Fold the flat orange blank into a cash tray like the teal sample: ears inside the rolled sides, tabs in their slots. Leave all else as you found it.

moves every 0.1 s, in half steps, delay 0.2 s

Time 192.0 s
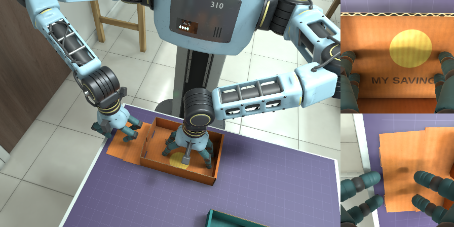C554 R470667351510599497596489473039t518473612i519527612m481527612r481473612e420583407 L521666336500600500404500528112t519566632i519434631m481433631r481566631e593586344

R500518498
R502512500
R504508499 Lr500495502
R510506498
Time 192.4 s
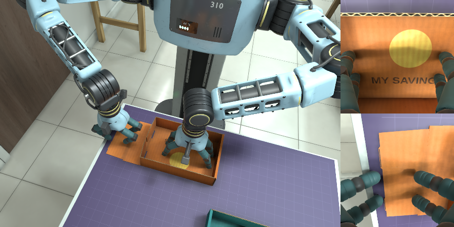C554 R470670350510599497596489472039t518473612i519527612m481527612r481473612e420584406 L521666336500600500404500528112t519566631i519434631m481434631r481566631e593586344

R516504497
R520504496t500499501
R522502496500500500500r500499501 Lm500509502
R518498496 Li500509502
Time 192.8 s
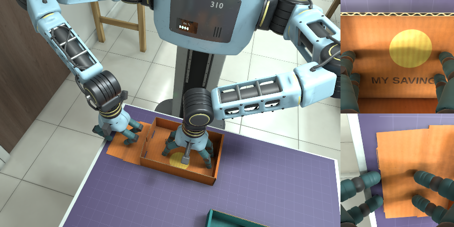C554 R471670350510599497596490473038t518473611i519527612m481527612r481473612e421584405 L521666336500600500404500528112t519566631i519434631m481434631r481566631e593586344

R514492497
R514488497
R514484497 Lt499499501i500510503
R514482497t500502499i500497499m500497499r500503499
